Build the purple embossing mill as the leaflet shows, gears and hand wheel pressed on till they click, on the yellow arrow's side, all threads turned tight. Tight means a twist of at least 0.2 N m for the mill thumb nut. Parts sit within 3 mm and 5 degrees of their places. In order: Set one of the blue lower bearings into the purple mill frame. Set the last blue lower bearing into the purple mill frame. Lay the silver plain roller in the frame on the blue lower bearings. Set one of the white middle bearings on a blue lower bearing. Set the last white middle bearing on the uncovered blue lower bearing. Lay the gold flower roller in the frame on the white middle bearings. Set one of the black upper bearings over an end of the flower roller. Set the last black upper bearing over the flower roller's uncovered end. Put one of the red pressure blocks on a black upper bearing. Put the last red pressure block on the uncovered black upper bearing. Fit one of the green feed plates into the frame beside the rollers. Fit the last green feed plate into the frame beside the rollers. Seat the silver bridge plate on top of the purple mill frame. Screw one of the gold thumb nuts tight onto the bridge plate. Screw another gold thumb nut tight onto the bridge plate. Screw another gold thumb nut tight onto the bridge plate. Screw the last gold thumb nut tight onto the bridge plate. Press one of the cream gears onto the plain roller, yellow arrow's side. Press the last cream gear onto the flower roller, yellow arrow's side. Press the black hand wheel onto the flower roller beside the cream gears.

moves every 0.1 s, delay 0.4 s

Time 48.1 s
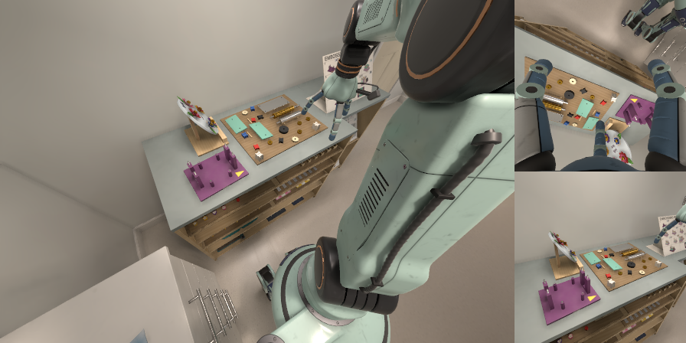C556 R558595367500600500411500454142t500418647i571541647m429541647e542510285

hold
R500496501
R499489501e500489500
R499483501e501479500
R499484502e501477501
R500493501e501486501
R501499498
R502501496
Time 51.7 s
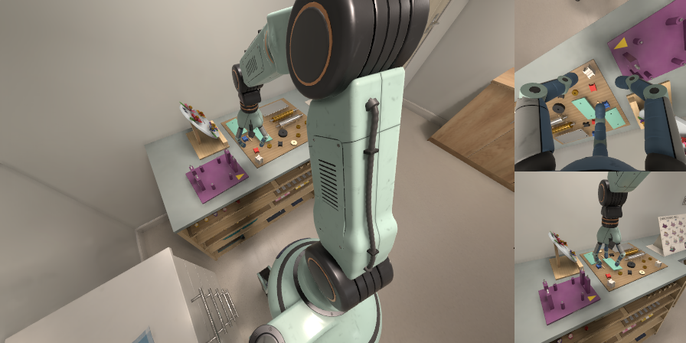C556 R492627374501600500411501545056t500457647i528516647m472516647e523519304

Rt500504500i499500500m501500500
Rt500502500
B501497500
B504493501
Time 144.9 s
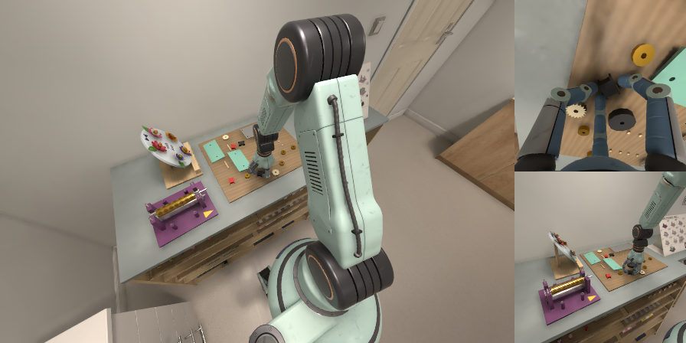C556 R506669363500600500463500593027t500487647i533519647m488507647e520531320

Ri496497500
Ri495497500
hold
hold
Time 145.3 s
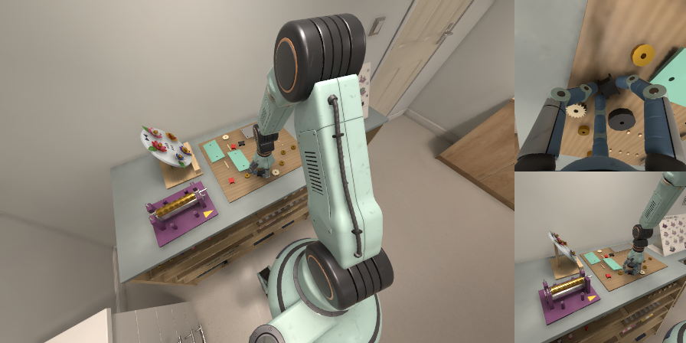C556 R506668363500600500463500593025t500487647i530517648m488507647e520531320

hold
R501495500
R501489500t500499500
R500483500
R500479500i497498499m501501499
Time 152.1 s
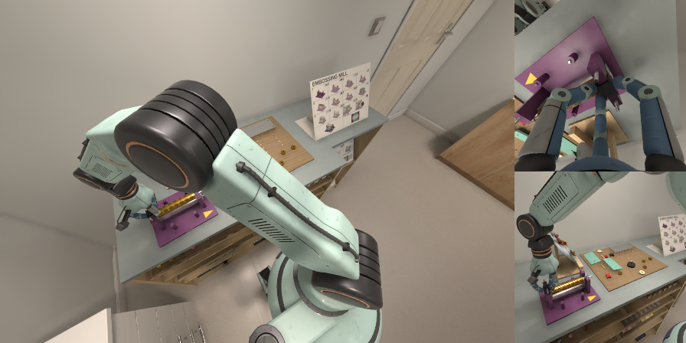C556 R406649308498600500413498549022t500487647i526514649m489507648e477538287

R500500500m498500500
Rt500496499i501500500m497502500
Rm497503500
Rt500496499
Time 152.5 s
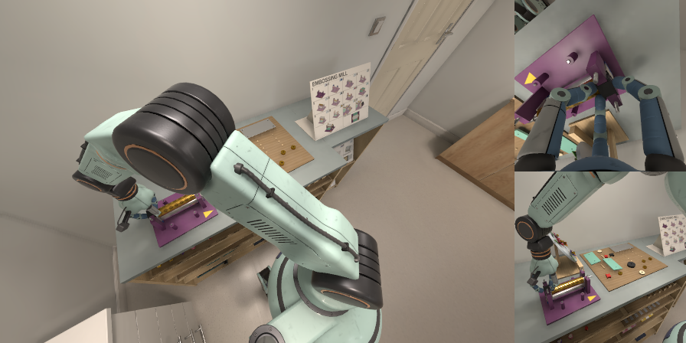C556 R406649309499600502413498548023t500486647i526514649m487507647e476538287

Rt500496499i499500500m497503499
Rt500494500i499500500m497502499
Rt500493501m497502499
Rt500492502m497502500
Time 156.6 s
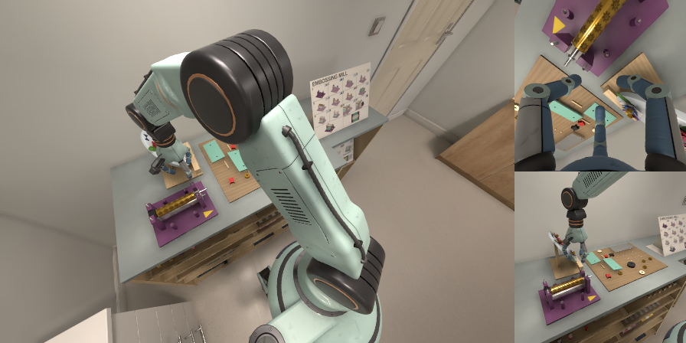C556 R431633346499600500431499572060t500460646i531518646m466519646e494530300

R533500549500511500500
R533500549500511500500
R533500550500511499500
R533500550500511499500
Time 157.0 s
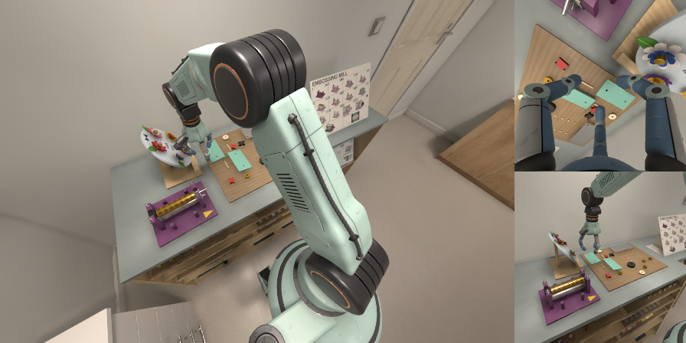C556 R446634368499600500444500583060t500460646i531518646m466519646e499533310

R532501549501511500500
R532503548501511500500
R529515542501510499500
R522530533501508499500
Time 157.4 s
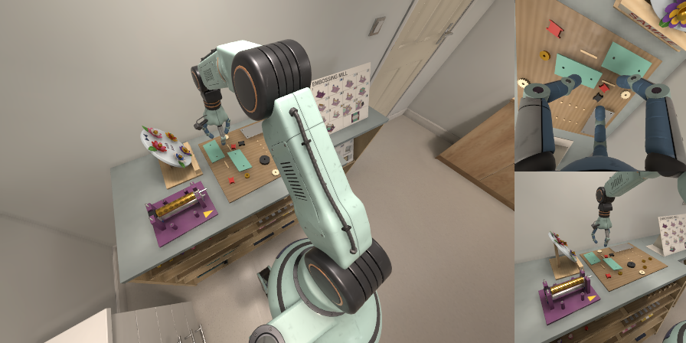C556 R461633390500600499459501591060t500460646i531518646m466519646e504540322

R512541519
R503546506
R499538500
R499525499
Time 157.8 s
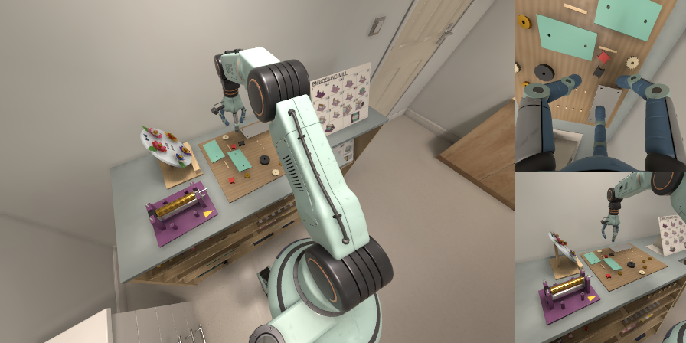C556 R475636411500600499475501597060t500460646i531518646m466519646e509552334

R500512500
hold
hold
hold
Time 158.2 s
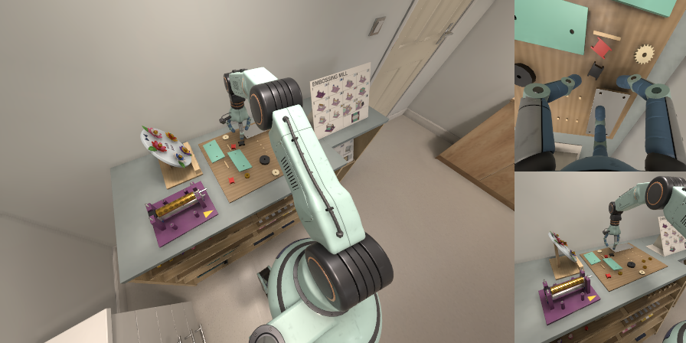C556 R478654416500600499478501598060t500460646i531518646m466519646e509563340

Rt500502500i497498501m503498501
hold
hold
Ri497498501m503498501
Ri497498501m503499501
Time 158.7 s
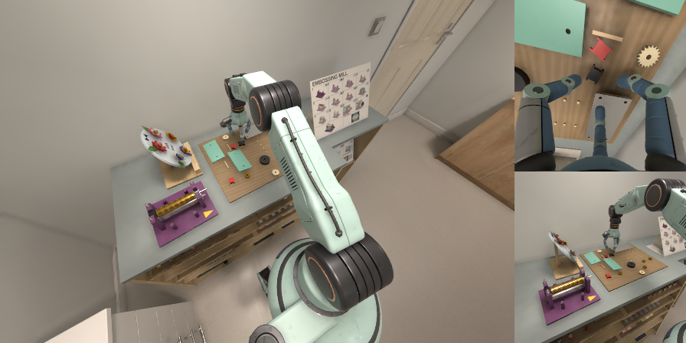C556 R478657416500600500478500597060t500460646i531518646m466519646e509564340

Ri497498501m503499501
Ri497498501m503498501
Ri497499501m503498501
Ri496498500m503498501
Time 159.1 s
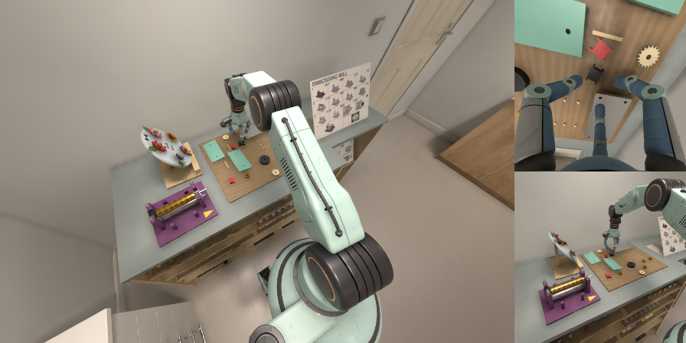C556 R478657416500600500478500597054t500462646i528516648m470517648e509564340

Ri495498499m504498500
Ri495497499m504498500
Ri495497499m505497499
Ri496497499m505497499
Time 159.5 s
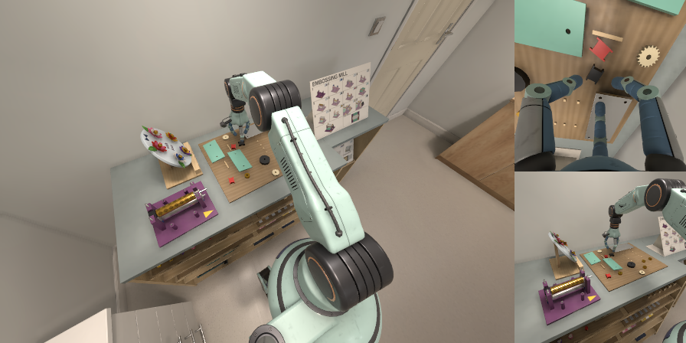C556 R478657416500600500478500597049t500462646i524514649m473515649e509564340

Ri496497499m505497499
Ri496498499m504497499
Ri496498499m504497499
Ri496498499m504498499
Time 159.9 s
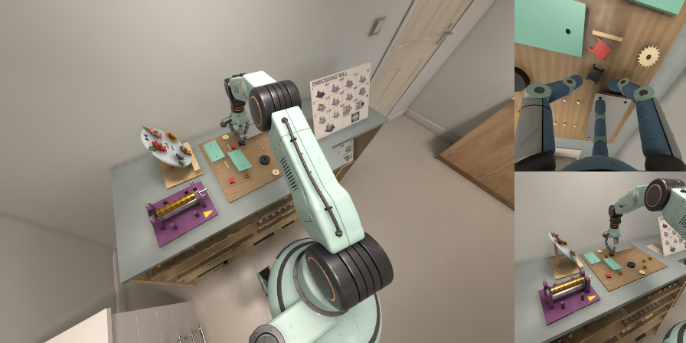C556 R478657416500600500478500597041t500462646i519511648m478513649e509564340

Rm505498499
Ri498499500m505498499
hold
hold
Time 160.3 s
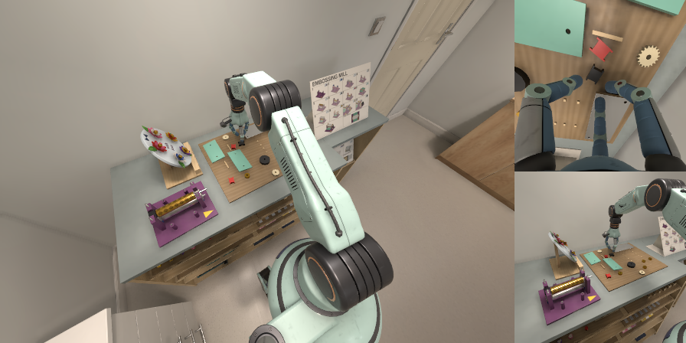C556 R478657416500600500478500597034t500462646i515508647m482510648e509564340

R499509500m501499500
R499518501
R500520501
R500517500
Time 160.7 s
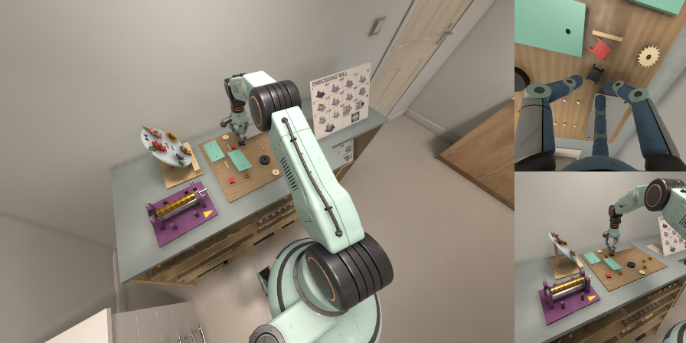C556 R478657416500600500478500597028t500462646i512507647m488507647e509564340

R500515500
R500513500
R500508500
hold
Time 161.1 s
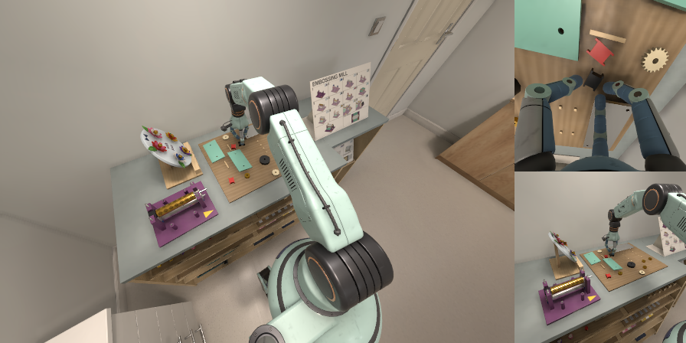C556 R478664416500600500478500597027t500462646i512507647m488507647e508567341

hold
R500500500
Rt500506501
Rt500505501
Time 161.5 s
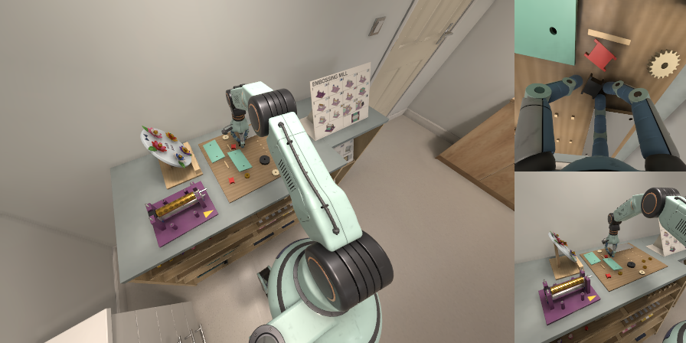C556 R478669416500600500478500597027t500462646i512507647m488507647e508570342

Rt500506501
Rt500507500
Rt500508499
Rt500508499
Rt500509498
Rt500510497i500498499
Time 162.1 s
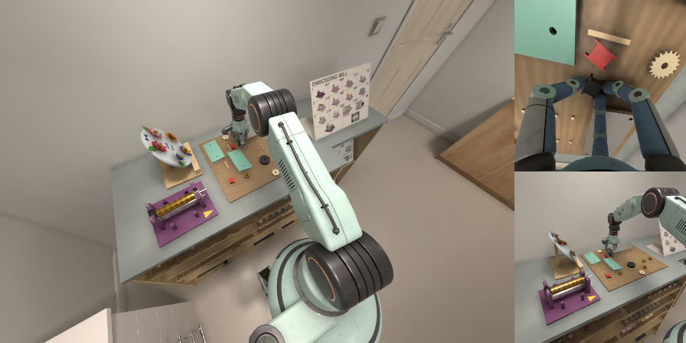C556 R478669416500600500478500597024t500467647i512507647m488507647e508570342

Rt500511496i500496499m499496499
Rt500511496i500493498m499494499
Rt500511496i499493498m500493498
Ri498492498m501493498
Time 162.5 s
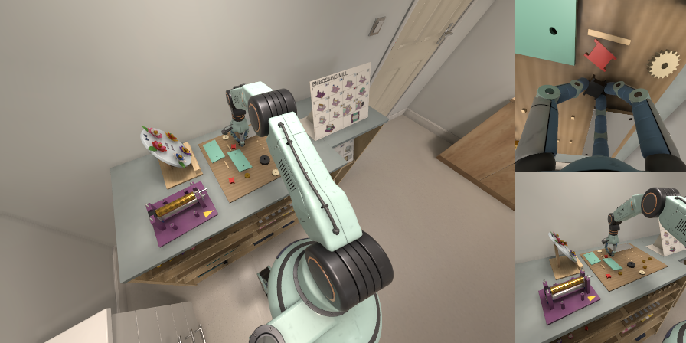C556 R478669416500600500478500597021t500473648i512509647m488508647e508570342

hold
R500499500
R500495500
R500489500
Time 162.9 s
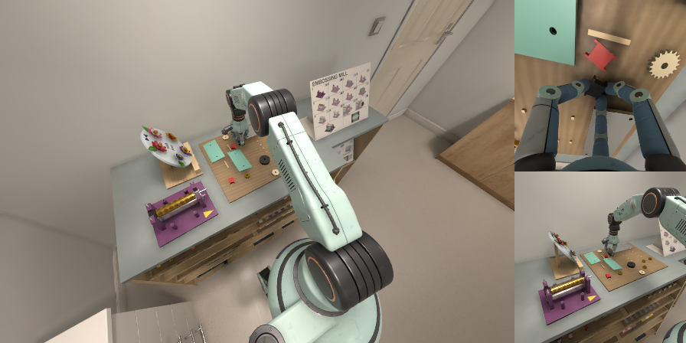C556 R478669416500600500478500597021t500474647i512509647m488509647e508570342

R500483500
R500479500
R500480500
R500485500
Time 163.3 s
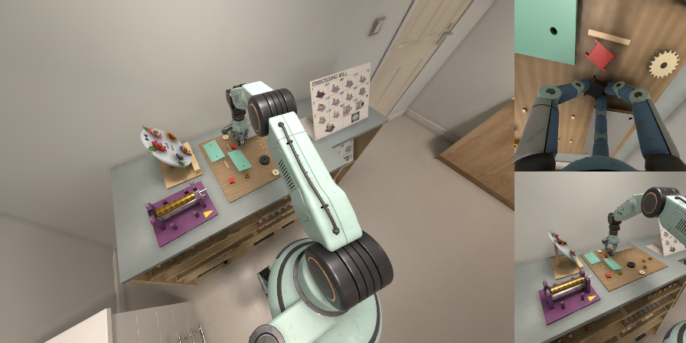C556 R478668416500600500478500597021t500474647i512509647m488509647e508570342

R500491500
hold
hold
hold
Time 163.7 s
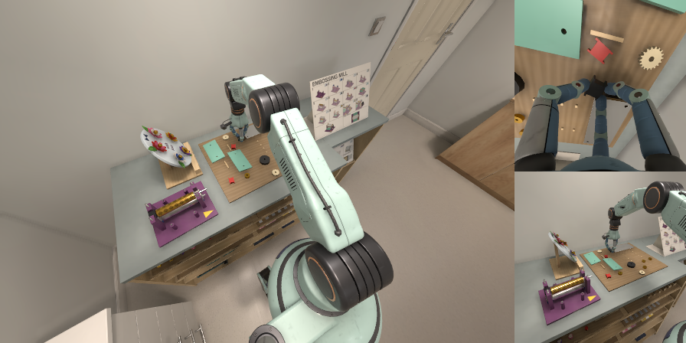C556 R478660416500600500478500597021t500474647i512509647m488509647e509565341

R496495492500495500500
R492488482500489500500
R487482470500482500500
R482480461499476500500
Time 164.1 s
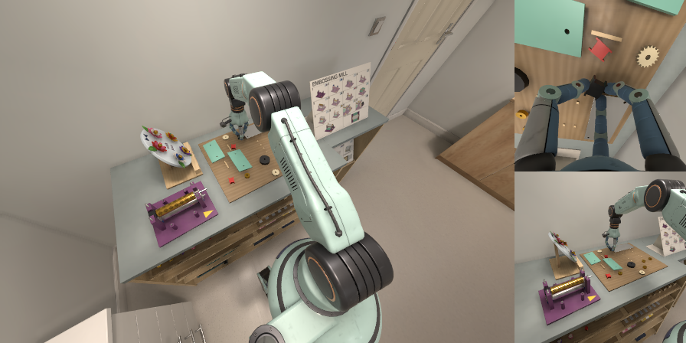C556 R478657416500600500478500597021t500474647i512509647m488509647e509564340

R479478456499473500500
R479477454499471500500
R479477453499471500500
R478477453499471500500
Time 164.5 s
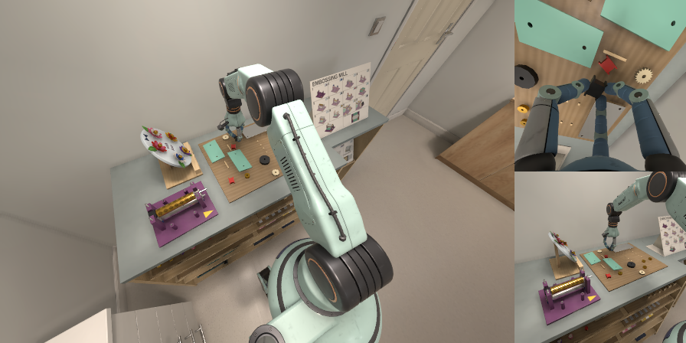C556 R473652406500600500458500591021t500474647i512509647m488509647e508556335

R478479453499470500500
R478482452499470500500
R477488451499470500500
R477494451499469500500
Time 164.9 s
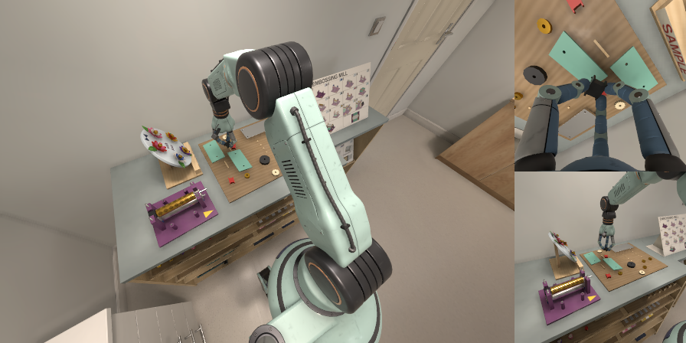C556 R464642386500600500423500564021t500474647i512509647m488509647e505540322

R477498451499468500500
R477500450499469500500
R476500450499469500500
R477500451499469500500
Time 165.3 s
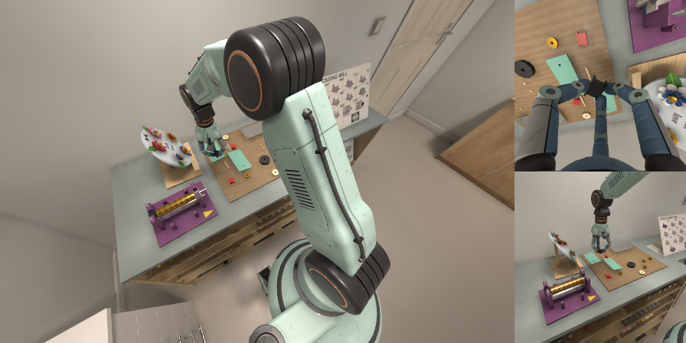C556 R455635367500600500404500528021t500474647i512509647m488509647e504529309

R479500455499472500500
R483503462499476500500
R489510476499485500500
R495517491499494501500
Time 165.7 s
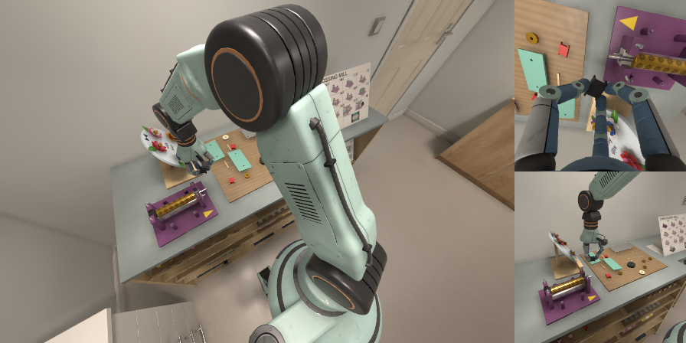C556 R443635342500600499403500475021t500474647i512509647m488509647e501525299

R499519498
R501517500
R500509501
R500503500
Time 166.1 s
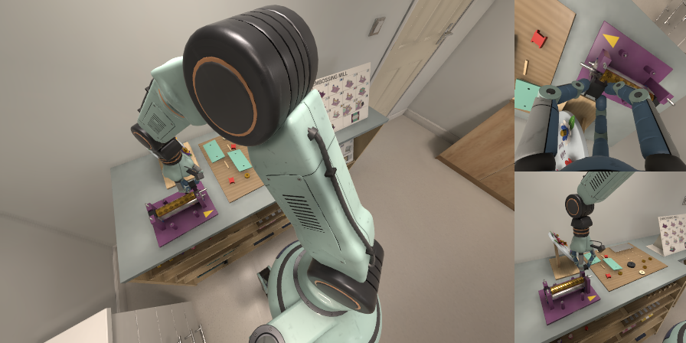C556 R437638329501600499415500447021t500474647i512509647m488509647e498524293

R500500500
hold
hold
R500503501
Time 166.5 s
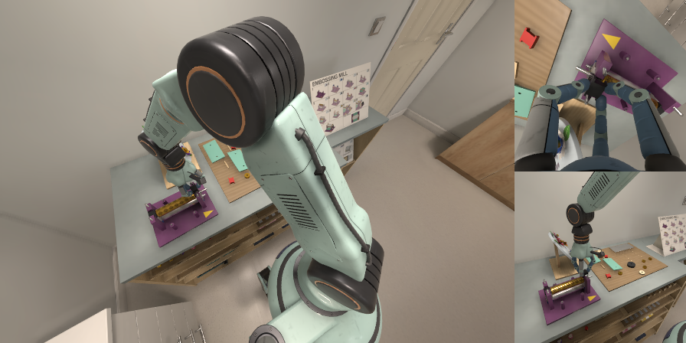C556 R437644328500600498415499447021t500474647i512509647m488509647e495526294

R501505501500499501500
hold
hold
hold
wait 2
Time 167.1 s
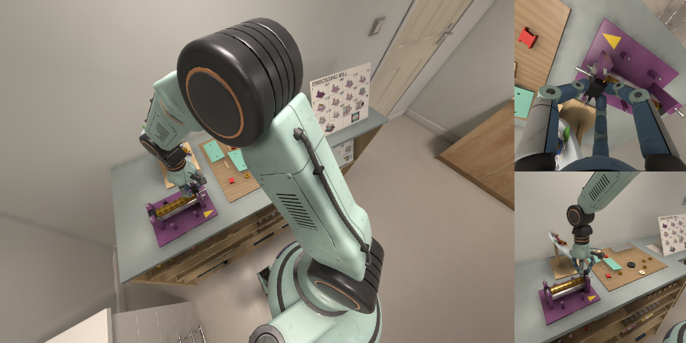C556 R437645329499600498416498446021t500474647i512509647m488509647e495526295

R500502499
R500503499
R500504500
R500505500
R500504500
hold
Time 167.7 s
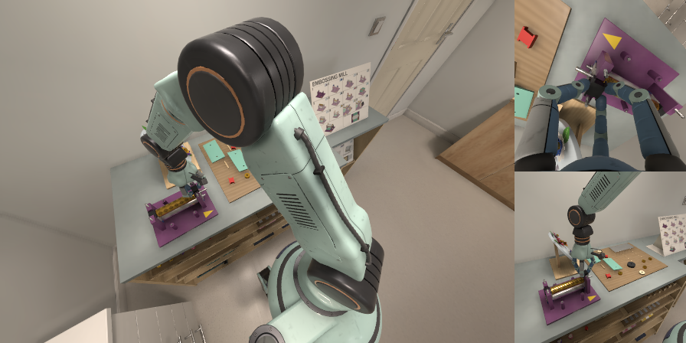C556 R437645329499600498416498446021t500474647i512509647m488509647e495526295

hold
hold
hold
R500504500
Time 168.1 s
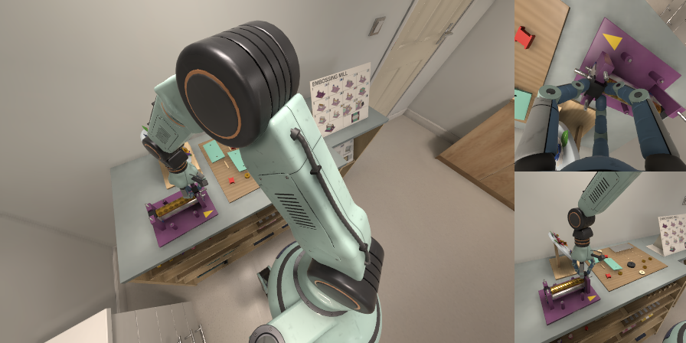C556 R437647328499600498416498446020t500474647i511509647m488509647e494527295

R500508500
hold
hold
Rt500502499i499494498m500498500
Rt500503499
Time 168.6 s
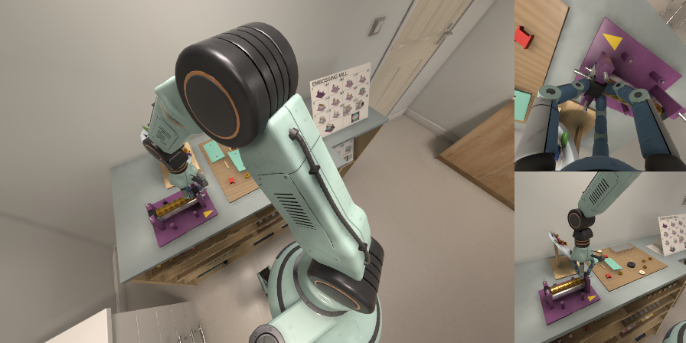C556 R437648329499600498416498446020t500474647i511509647m488509647e494527296

Rt500505498i503502500m497502500
R501501500501500500500t500507497i503502500
Rt500510497i503502500
Rt500510497i504501500m496500500
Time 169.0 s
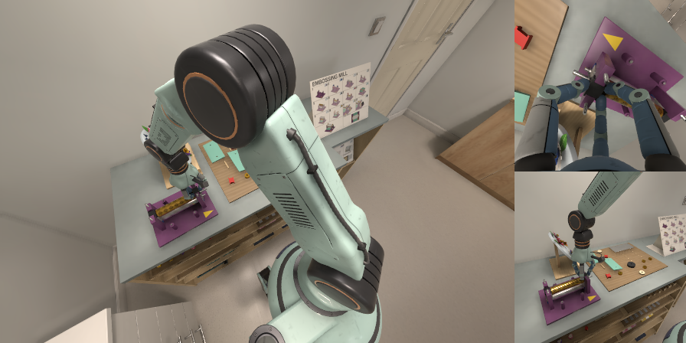C556 R437649329499600498416498446021t500474647i511508647m488508647e493528296

Ri504499499m495499499
R499500500i505498499m495498499
Rt500507497i506497499m494497499
hold
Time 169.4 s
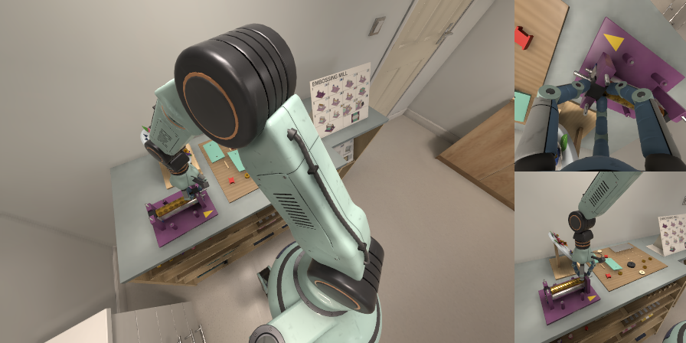C556 R437649329499600499416499446024t500476646i513511646m486511646e494528296

hold
hold
hold
R499503499
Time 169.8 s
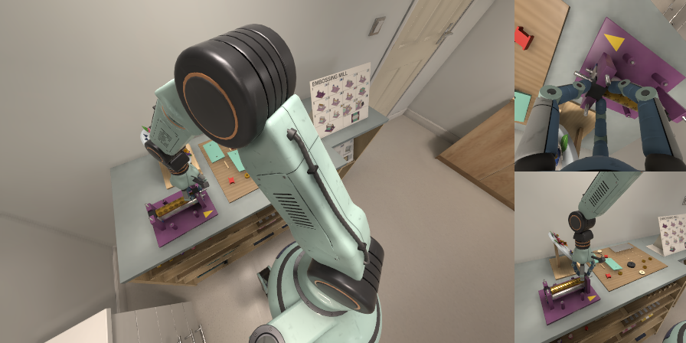C556 R437649329499600499416499446028t500476646i517512646m482512646e493528296

R499505499
hold
hold
hold
Rt500495499i503502499m497502499
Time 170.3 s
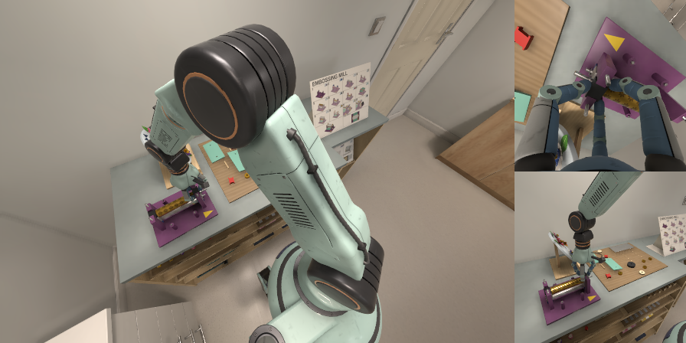C556 R437650329499600499416499446031t500477646i521511646m479510646e493528296

Rt500496498
Rt500496498
R499500500t500494500i505503500m495503500
Rt500492502i505503501m495503501
Ri506504501m494504501
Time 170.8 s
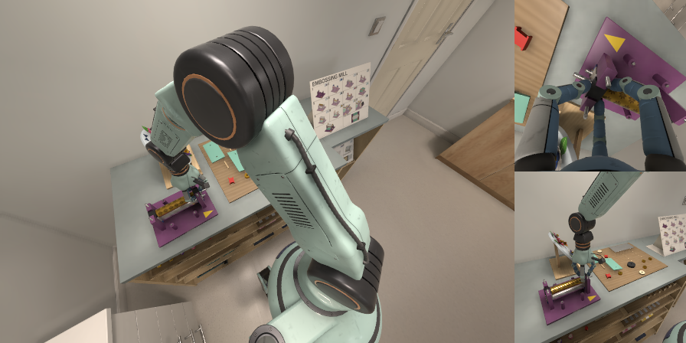C556 R438650329499600499416499446033t500476646i522511645m478511645e493528296

Ri506504501m494505501
Ri506504501m494505501
Ri504504501
hold
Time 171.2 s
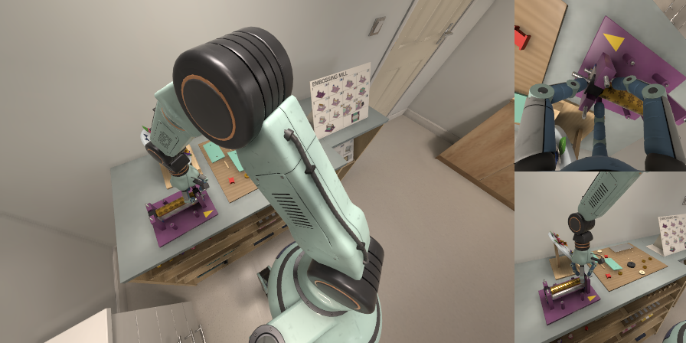C556 R437651329499600499416499446045t500468645i526514645m473514645e493529296

hold
R500488500
R501474501i501500500
R504462503500501500500
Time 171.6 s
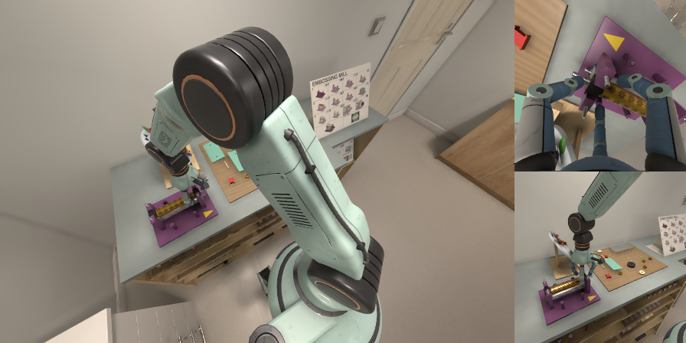C556 R437651329499600499416499446059t500465646i533519646m466519646e493529296

R510460508500503500500
R525474520500507500500
R539492532500510499500
R545499539500512499500
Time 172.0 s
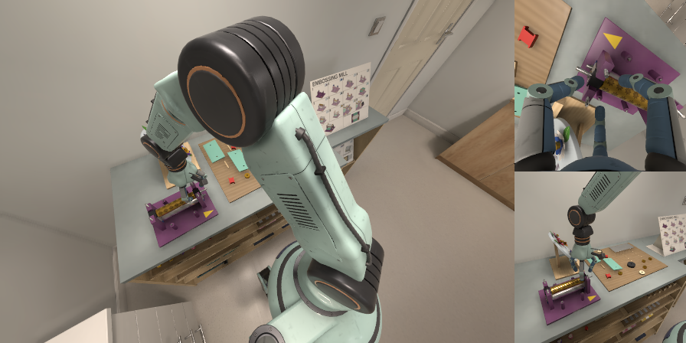C556 R438643329499600499416499446060t500465646i534520647m466519646e495526295

R545503539500513499500
R539515532500511499500
R530529526500508499500
R517541515501505499500
